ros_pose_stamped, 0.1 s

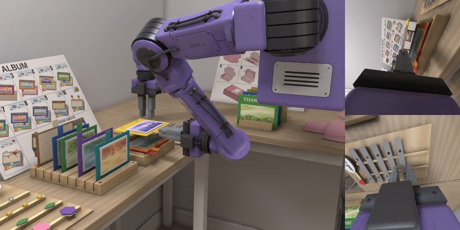R 578 -266 32, 0 0 -100, 99 -10 0, 24. L 411 -28 55, 98 -18 0, 0 0 -100, 1. Base. Camera -8 974 400, 35 -90 -26, -93 -37 1
right_pose: {position: {x: 0.5780, y: -0.2657, z: 0.0323}, orientation: {x: -0.742, y: -0.670, z: 0.002, w: 0.001}}
right_gripper: {position: 0.0237}
left_pose: {position: {x: 0.4114, y: -0.0280, z: 0.0554}, orientation: {x: -0.455, y: 0.543, z: -0.541, w: 0.453}}
left_gripper: {position: 0.0007}
base: {forward: 0.0000, left: 0.0000, turn_left: 0.000}

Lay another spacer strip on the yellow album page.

right_pose: {position: {x: 0.5782, y: -0.2659, z: 0.0240}, orientation: {x: -0.742, y: -0.670, z: 0.002, w: 0.001}}
left_pose: {position: {x: 0.4123, y: -0.0290, z: 0.0542}, orientation: {x: -0.454, y: 0.543, z: -0.542, w: 0.453}}
left_gripper: {position: 0.0000}
